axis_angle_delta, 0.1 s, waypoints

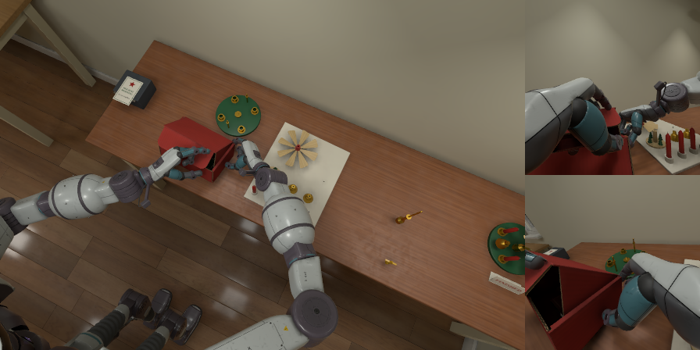R 771 -68 857, -22 68 -70, 96 29 -2, 37, tips 21 27 152, 19 116 153, 9 54 80. L 669 -14 963, 45 -66 -61, -79 3 -62, 38, tips 22 -25 153, 22 -113 155, 9 -54 93. Base. Camera 428 -371 2057, 26 13 -96, 43 -90 0

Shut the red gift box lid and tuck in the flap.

right position: -0.7 0.5 0.1; rotation: -0.12 -0.83 0.55 0.9; gripper: 1.8; thumb: 0.1 0.7 -0.1; index: 0.4 -3.1 0.0; middle: 0.0 0.1 -0.1
left position: 1.0 -0.1 -1.3; rotation: 0.20 0.98 0.09 2.5; gripper: 0.0; thumb: 0.2 -2.7 -0.6; index: 0.2 4.2 -0.5; middle: 0.0 0.0 -0.4
base: 0.0 0.0 0.0
